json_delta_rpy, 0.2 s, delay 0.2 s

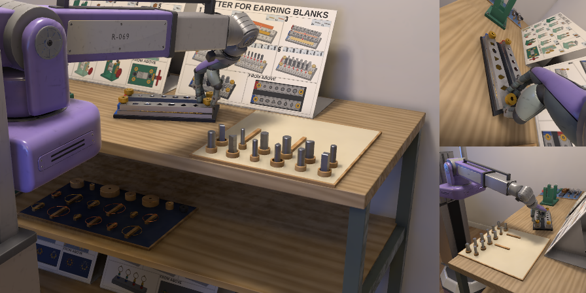R 706 -27 56, 1 -1 -100, 37 93 0, 30, tips 15 25 121, 24 70 123, 6 70 123, -8 31 78, -18 32 70. Base. Camera -864 -854 626, 83 42 -37, 45 -89 1

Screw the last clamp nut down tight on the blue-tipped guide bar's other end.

{"arm": {"position": {"x": -0.3, "y": 0.0, "z": 0.1}, "rotation": {"roll": 0.6, "pitch": -0.1, "yaw": 9.0}}}
